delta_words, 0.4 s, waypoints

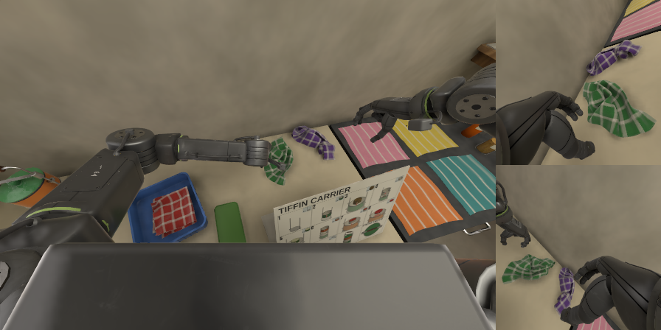R 315 335 301, 0 100 0, -34 0 94, 50, tips 13 8 105, 20 71 105, 5 71 105, -8 34 55, -18 33 50. L 61 542 338, 0 100 0, -29 0 -96, 44, tips 12 -11 105, 20 -67 105, 6 -67 105, -8 -34 56, -17 -33 50. Base. Head 0 60. Camera 1477, 0 87 50, 100 0 0

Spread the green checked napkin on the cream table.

R right 0 open 1t500500500i500500500m500500500r500500500l500500500 L right 74 down 63 near 15 ccw 18 open 1t500500500i500500500m500500500r500500500l500500500 B500500500 E501500
